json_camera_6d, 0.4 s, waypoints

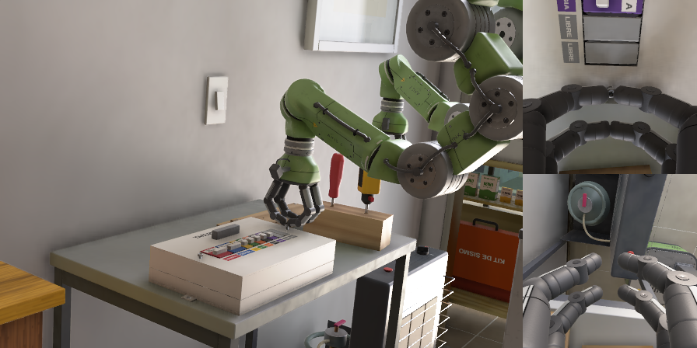R 334 -21 1900, -7 98 21, 90 16 -42, 14, tips 19 -15 146, 18 15 147, -18 15 147, -18 -16 147. L 63 104 1443, -8 98 20, -80 -18 57, 3, tips 18 10 131, 18 -9 130, -18 -6 130, -18 7 130. Base. Camera 1313, 8 -98 -21
{"right": {"position": [0.334, -0.021, 1.900], "rotation": [0.439, -0.154, 0.885, 0.895, 0.157, -0.417], "gripper": 0.014, "thumb": [0.019, -0.015, 0.146], "index": [0.018, 0.015, 0.147], "middle": [-0.018, 0.015, 0.147], "ring": [-0.018, -0.016, 0.147]}, "left": {"position": [0.063, 0.104, 1.443], "rotation": [-0.591, 0.119, -0.798, -0.803, -0.180, 0.568], "gripper": 0.003, "thumb": [0.018, 0.010, 0.131], "index": [0.018, -0.009, 0.130], "middle": [-0.018, -0.006, 0.130], "ring": [-0.018, 0.007, 0.130]}, "base": [0.000, 0.000, 0.000]}

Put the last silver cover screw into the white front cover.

{"right": {"position": [0.334, -0.021, 1.900], "rotation": [0.439, -0.155, 0.885, 0.895, 0.157, -0.417], "gripper": 0.014, "thumb": [0.019, -0.015, 0.146], "index": [0.018, 0.015, 0.146], "middle": [-0.018, 0.016, 0.147], "ring": [-0.018, -0.015, 0.147]}, "left": {"position": [0.063, 0.108, 1.444], "rotation": [-0.591, 0.119, -0.798, -0.803, -0.181, 0.568], "gripper": 0.000, "thumb": [0.018, 0.007, 0.129], "index": [0.018, -0.006, 0.129], "middle": [-0.018, -0.004, 0.129], "ring": [-0.018, 0.005, 0.129]}, "base": [0.000, 0.000, 0.000]}
